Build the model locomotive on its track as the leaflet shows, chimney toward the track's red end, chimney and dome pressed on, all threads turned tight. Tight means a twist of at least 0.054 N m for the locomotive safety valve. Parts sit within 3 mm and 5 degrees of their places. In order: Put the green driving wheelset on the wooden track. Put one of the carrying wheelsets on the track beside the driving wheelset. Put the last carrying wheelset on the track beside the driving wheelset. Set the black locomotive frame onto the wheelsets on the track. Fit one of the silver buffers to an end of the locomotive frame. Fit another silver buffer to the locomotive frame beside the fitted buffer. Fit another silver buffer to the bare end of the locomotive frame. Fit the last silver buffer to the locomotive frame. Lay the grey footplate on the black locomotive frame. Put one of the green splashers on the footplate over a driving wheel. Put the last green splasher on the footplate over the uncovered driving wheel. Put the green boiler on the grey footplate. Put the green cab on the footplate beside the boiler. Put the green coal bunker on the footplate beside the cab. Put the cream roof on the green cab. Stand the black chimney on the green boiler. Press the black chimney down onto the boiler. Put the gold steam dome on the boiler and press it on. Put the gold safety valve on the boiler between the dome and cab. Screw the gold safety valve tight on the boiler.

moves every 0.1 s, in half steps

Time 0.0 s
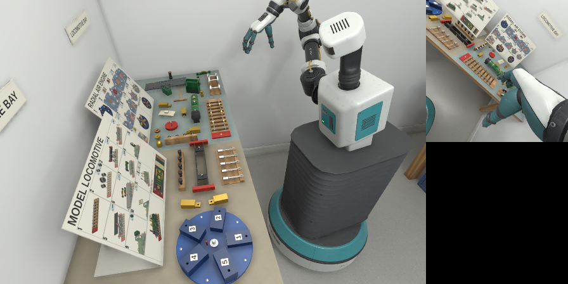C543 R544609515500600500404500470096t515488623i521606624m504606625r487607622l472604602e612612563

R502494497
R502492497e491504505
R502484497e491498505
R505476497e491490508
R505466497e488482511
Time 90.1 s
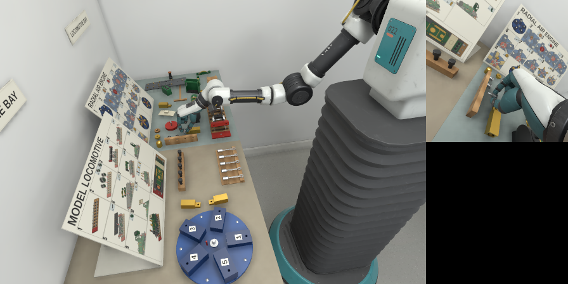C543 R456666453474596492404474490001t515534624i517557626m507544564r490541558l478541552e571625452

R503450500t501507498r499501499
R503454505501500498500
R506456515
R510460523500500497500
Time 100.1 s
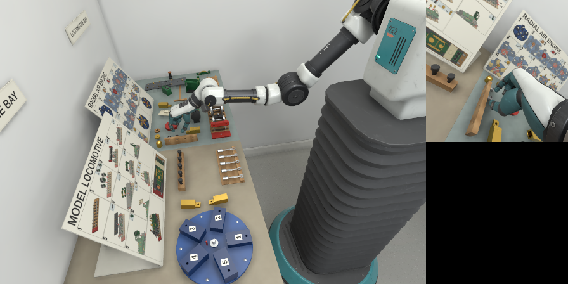C543 R450664448475597493404475490011t515528624i515566625m507544574r490540566l479539559e565621447

R491538498499500502500
R491528498500500503500
R497516498
hold
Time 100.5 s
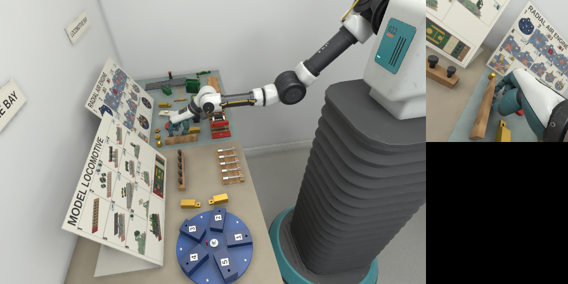C543 R448671448475596492404474490011t515528624i515566625m507544574r490540566l479539559e562619446

hold
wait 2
Rt499504500i500495500
hold
Rt500504500i501495500
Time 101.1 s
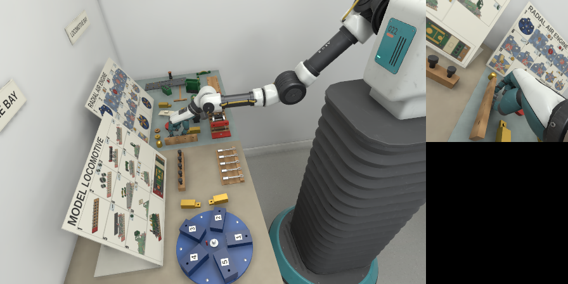C543 R448671448475596492404474490007t515531624i515562626m507544574r490540566l479539559e562619446

Rt500503500i501494500
Rt500503500
Rt500503500i500495500
Rt500499500i500498499
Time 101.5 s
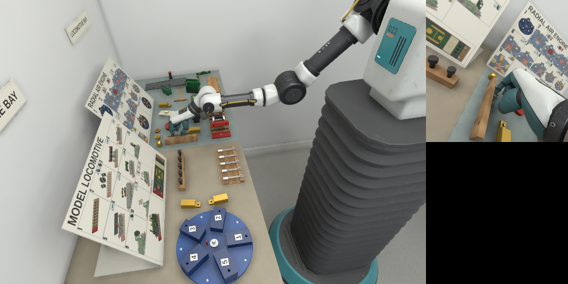C543 R448671447474596492404474490002t515533624i516558626m507544574r490540566l479539559e562619446

Rt501504499i501493498r500500499
Rt501509497i502490496m500500497r500500497l501501498
Rt501512496i502488495
Rm500500497r500500497l501501497
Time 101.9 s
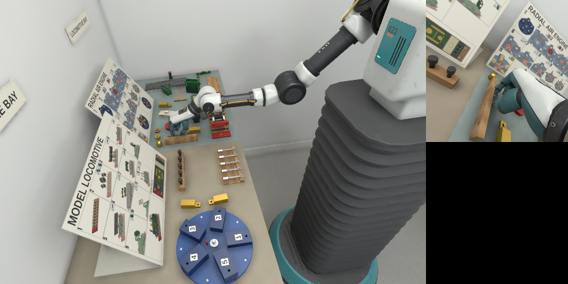C543 R448671448474596492404474490001t515534624i516556625m507544572r490540564l479539558e562619446

Rt500506499i501493498m500500497r500500497
Rm500500497l500500498
Ri501492498m500500497r500500497l500500498
Rt500506498m500500497l500500498
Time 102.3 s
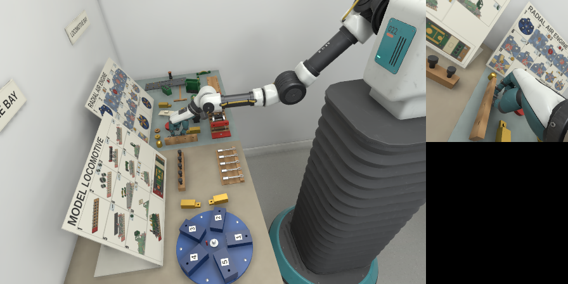C543 R448671448474596492404474490001t515534624i516557626m507544569r490540561l479540555e562619446

R502496501
R500496513m500500497r500501498l500501498
R500496523
R500488523
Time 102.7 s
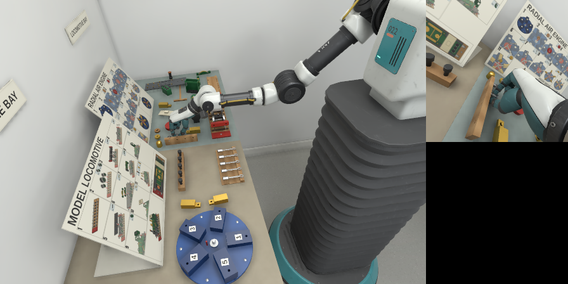C543 R448671450475596492404474490001t515534624i516556626m507544565r490541558l479541553e562619447

R500480516t500507498m500501498r499501499l500501499
R501466508
R503458502
R507450498500498500500
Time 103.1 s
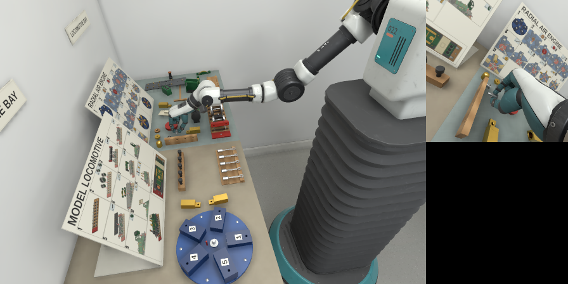C543 R448666453474596492404474490002t515534624i516556625m507545564r490542558l478542552e562619449

R511446499500494500500
R522446502503488500500
R531448507504484498500
R533460506505484497500
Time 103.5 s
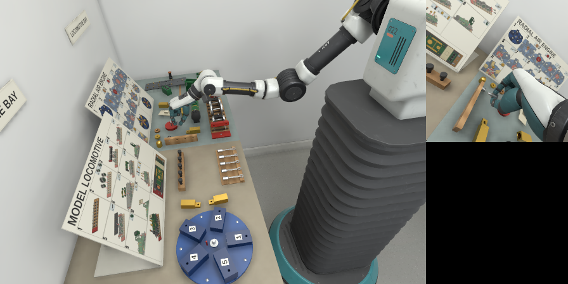C543 R451655453475597492405474483002t515534624i516556625m507545564r490542557l478542552e565621453

R530472504504484495500t501509497i501492497r500501499
R535478505504480495500t501507498i501493498l500500499
R542476508505476497500
R555476511507470495500t501508498
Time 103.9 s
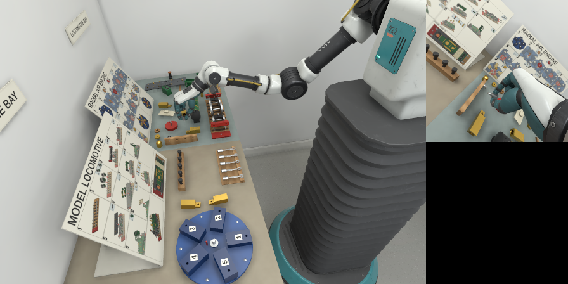C543 R458651455479597492408478469002t515534624i516556626m507545564r490543557l478542551e569622459

R564476513508464493500t501510497i502490496
R570480512509462495500t501512497i502489496m500500499
R570484512509462495500t501513496i502487495r500501499
R562490511508466493500t502515495i502486494
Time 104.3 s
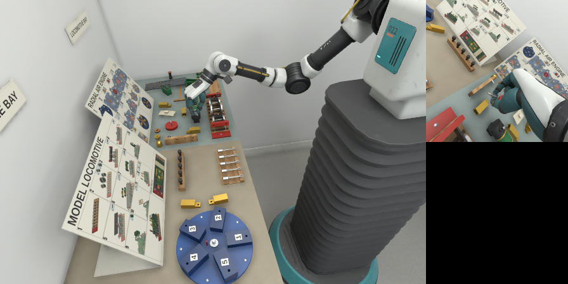C543 R472648458484599494418484446001t514534624i516556625m507545563r490543556l478542551e575623470

R554492510508470493500t503516494i503484493
R547496509505474494500i503484494
R545496508504476495500t502514495i502487495
R551496510507472495500t501508498i500492497
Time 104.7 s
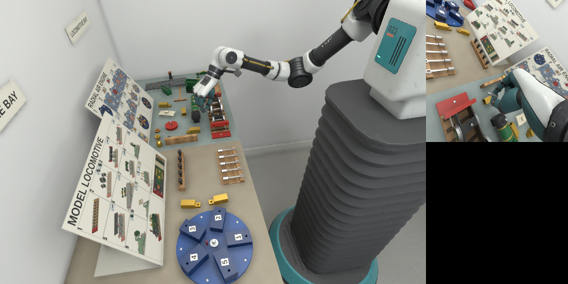C543 R482647460489599496429489430001t515535623i517556626m507545563r490543556l478542551e580621478

R561496510509468495500t501506499i501493498
R570496512508464493500
R570496512508462493500t502509497i502491497
R568496514509460492500t502511497i502489496
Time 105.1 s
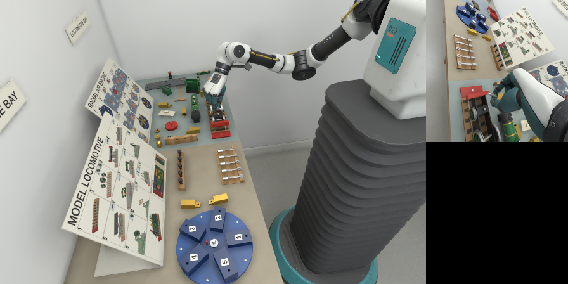C543 R495647463493600500448496415001t515534624i517556626m507545563r490543556l478542551e585618488

R567498512509462492500t502512496i502488495
R562498511508466493500t502514496i502486495
R554496510507472495500t502515495i501485494
R541496507505478497500t502514495i501487495
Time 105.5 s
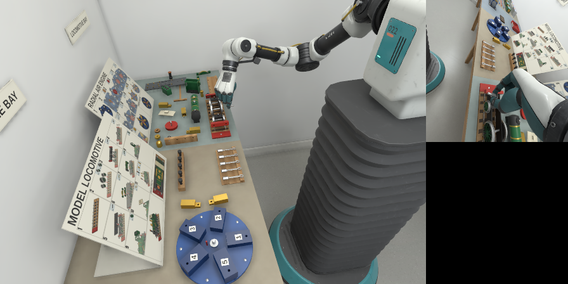C543 R507647466496600505470503405001t515535624i517556626m507545563r490543556l478542551e591614496

R530498504505484497500t502511496i501488495
R516498500t501506498i501493498
hold
R501496498498500499500i501494498m500500501
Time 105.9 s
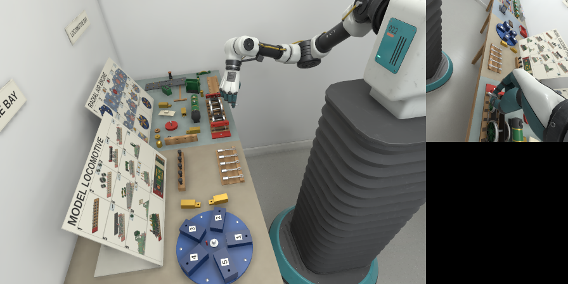C543 R511647467497600507477506403001t515534624i516556626m507545563r490543556l478542551e592613498

Rr500499500
R501498498500500500500
hold
hold
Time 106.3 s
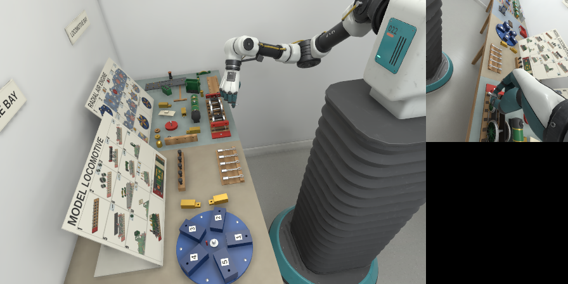C543 R511647467497600506477506403001t515534624i516557626m507545563r490543556l478542551e592612499

B499499502
B498496507
B496492512
B495489516
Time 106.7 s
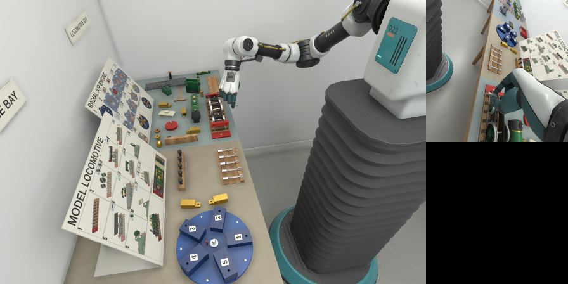C543 R511647466497600506479506402001t515534624i516557626m507545563r490542556l478542551e591612500

B493487521
B492484526
B490481530
B489479534
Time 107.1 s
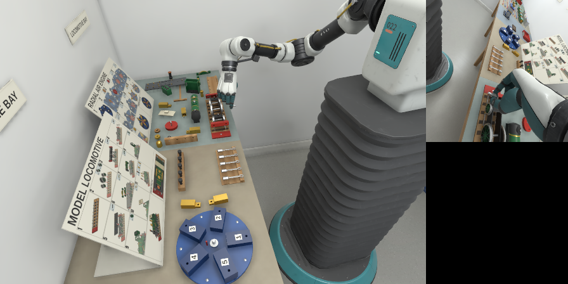C543 R508647465497600506486506401001t515534624i516557626m507545563r490542556l478542551e586612504

B488476539
B487474543
B486471546
B485469549
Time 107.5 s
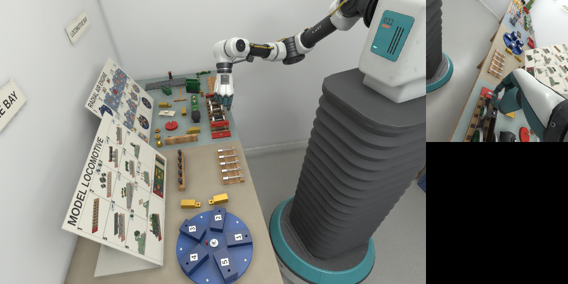C543 R505647462496600506499506400001t515534624i516557626m507545563r490542556l478542551e577612511

B484467552
B483466555
B482464558
B482462560
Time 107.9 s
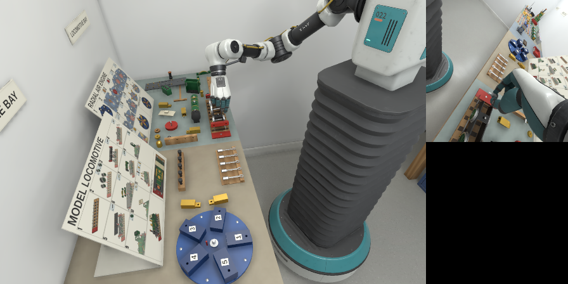C543 R501647458495600505515506401001t515534624i516557626m507545563r490542556l478542551e564612517

B481461562
B481460563
B481460564
B481459564
